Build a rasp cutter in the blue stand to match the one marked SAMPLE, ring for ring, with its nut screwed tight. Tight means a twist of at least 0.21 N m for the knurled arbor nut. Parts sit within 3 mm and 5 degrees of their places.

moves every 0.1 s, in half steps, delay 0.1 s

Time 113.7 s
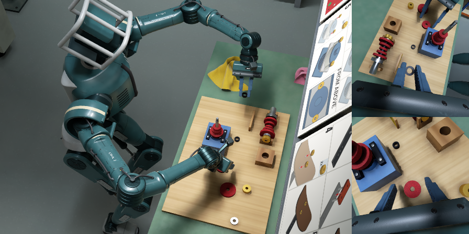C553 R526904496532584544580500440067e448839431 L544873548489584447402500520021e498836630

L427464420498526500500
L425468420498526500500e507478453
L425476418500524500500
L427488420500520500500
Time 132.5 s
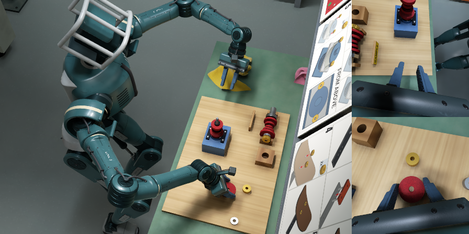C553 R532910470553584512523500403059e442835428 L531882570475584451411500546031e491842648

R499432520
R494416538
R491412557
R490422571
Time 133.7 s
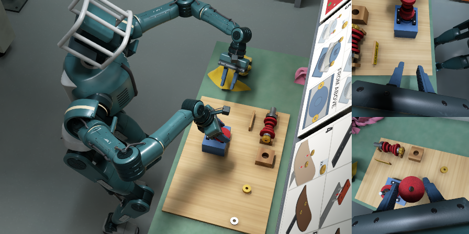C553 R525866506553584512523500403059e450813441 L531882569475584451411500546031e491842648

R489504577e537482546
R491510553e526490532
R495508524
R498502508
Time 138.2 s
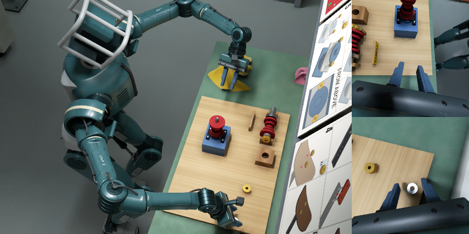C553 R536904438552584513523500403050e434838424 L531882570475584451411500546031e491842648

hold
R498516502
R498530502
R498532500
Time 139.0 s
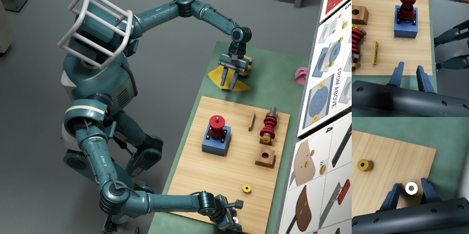C553 R535910438552584513523500403050e435839425 L531882570475584451411500546031e491842648

R500500500500500500467
hold
hold
hold
hold
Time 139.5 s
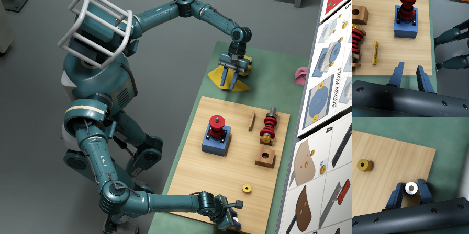C553 R535910438553584513523500403031e435839425 L531882570475584451411500546031e491842648

hold
hold
hold
R500482502500500500490
R498460508e492482498
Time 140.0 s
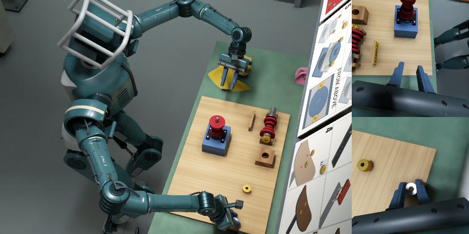C553 R535910438552584513523500403025e435839425 L531882569475584451411500546031e491842648

R496436528e488470499
R493428555
R491434577
R487446589
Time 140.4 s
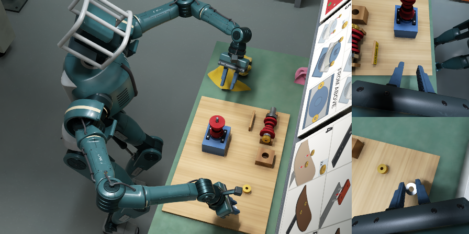C553 R534895449553584512523500403025e433833425 L531882570475584451411500546031e491842648

R488452595
R488452597e517468513
R488454597e521464517
R488454597e527466520
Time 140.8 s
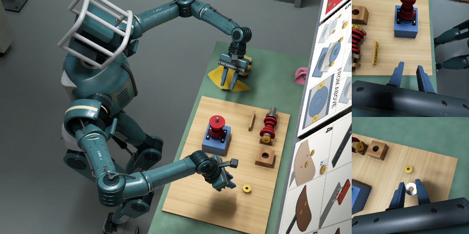C553 R531886467553584512523500403025e435828426 L531882569475584451411500546031e491842648

R488454595e527464522
R486452595e530460528
R486452595e534462532
R488454597e536460538
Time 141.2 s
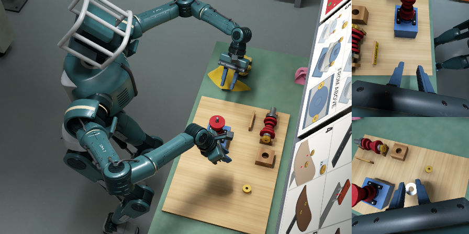C553 R528876487553584512523500403025e441820431 L531882569475584451411500546031e491842648

R490454595e537456544
R488456597e537456548
R486466599e539458554
R486480597
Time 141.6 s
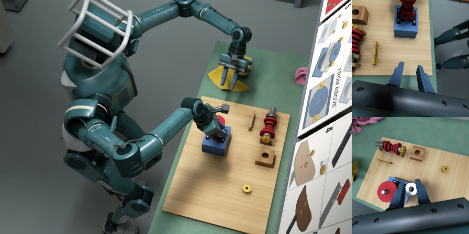C553 R525866508552584512523500403025e449811441 L531882569475584451411500546031e491842648

R489496579
R493506555
R498508526
hold
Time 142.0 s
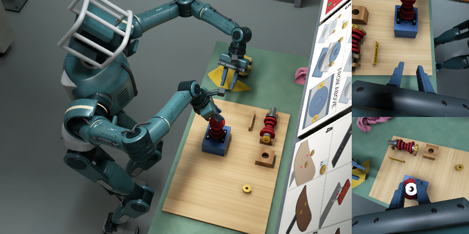C553 R522866523552584512523500403025e456806451 L531882570475584451411500546031e491842648

hold
hold
R498504500
R498508502
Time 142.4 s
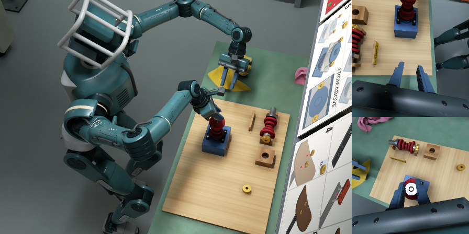C553 R522866523552584513523500403025e457806452 L531882569475584451411500546031e491842648

R500514502
R500520500
R500526500
R498528500
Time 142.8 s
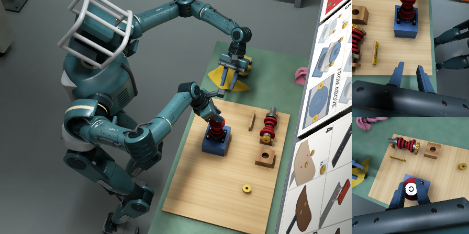C553 R522870523552584513523500403025e458807452 L531882570475584451411500546031e491842648

R498520500
R500510500
hold
hold
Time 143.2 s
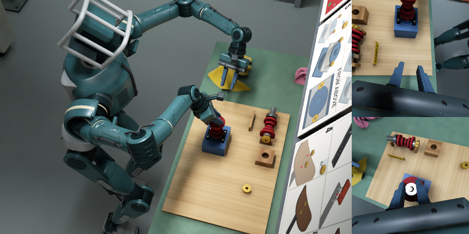C553 R522873523552584513523500403025e459809452 L531882570475584451411500546031e491842648

hold
R500498500500500498514
R500498500500500498512
R500500500
hold
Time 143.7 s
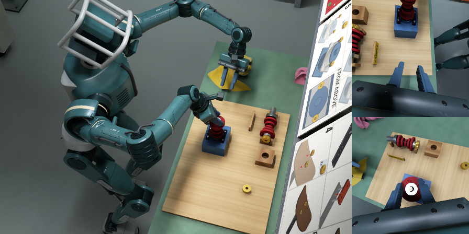C553 R522873523553584513523500403037e459809452 L531882570475584451411500546031e491842648

R500492500500500502500
R500474500e492484502
R505454490498500504500
R513440475497498512503
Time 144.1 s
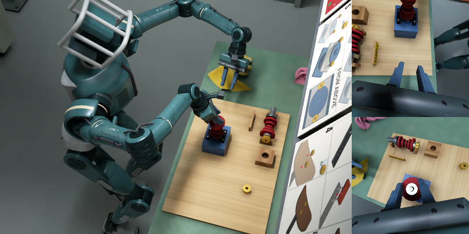C553 R523868523552585512523500403037e458806452 L531882570475584451411500546031e491842648

R519462455497494518505
R526510438495492522500
R532552428493492522500
R534564426493494522500
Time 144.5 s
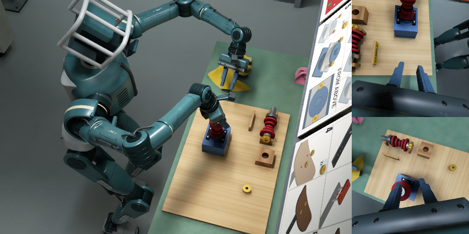C553 R527866513539591512527500404042e457808449 L531882569475584451411500546031e491842648

R532566426493494522505
R532564426493492520500
R532564426491492521503
R532564426491494521500
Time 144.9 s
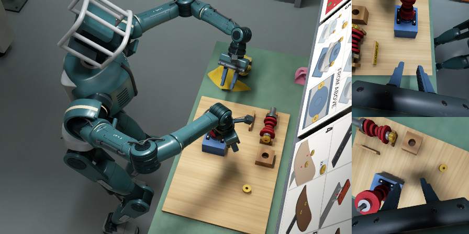C553 R535882495522597508533500406050e462820448 L531882569475584451411500546031e491842648

R532564426491494521500
R532564428491492521500
R532562428493494518504
R530562430493496516500
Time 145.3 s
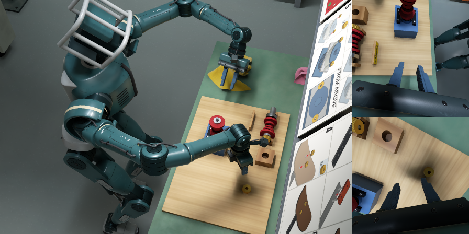C553 R542895479506600503538501407054e469829453 L531882570475584451411500546031e491842648

R526554438493496512500
R519542455
R512524473498498502500
hold
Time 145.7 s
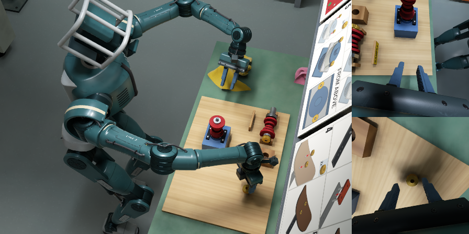C553 R546904470500600501539501408054e473836457 L531882570475584451411500546031e491842648

hold
R502500500
hold
hold
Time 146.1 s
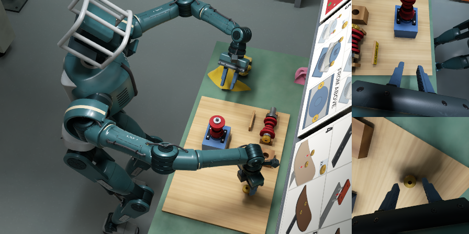C553 R547905469499600500540500408054e474837458 L531882570475584451411500546031e491842648

R498516500
R496532502
R496534500
R498522500
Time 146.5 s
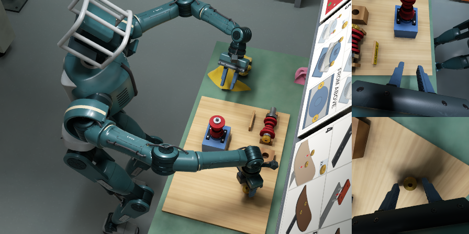C553 R546909469500600500540501408054e474839458 L531882569475584451411500546031e491842648

R498512500
hold
hold
R500498500500500500467
hold
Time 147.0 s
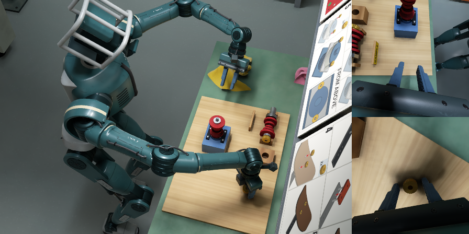C553 R546911469500600500540500408054e474840458 L531882569475584451411500546031e491842648

hold
hold
hold
hold
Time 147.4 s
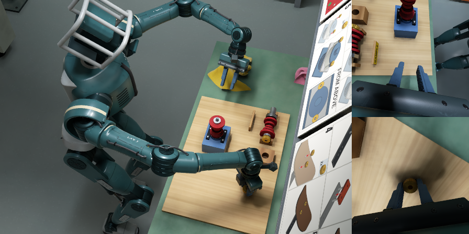C553 R546911469499600500540500408031e474840458 L531882570475584451411500546031e491842648

hold
hold
R500480502500486500500
R498456504500470500500
R493434516500446500500e492458494
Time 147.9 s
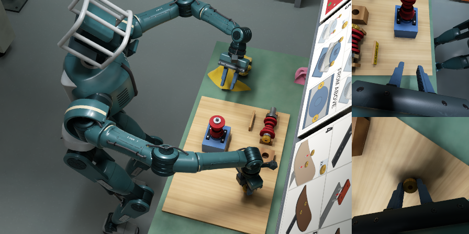C553 R546907470500600500549500413031e473838457 L531882569475584451411500546031e491842648

R486424533500424500500
R479428545502410502500
R475436554502408502500
R473442556502408502500
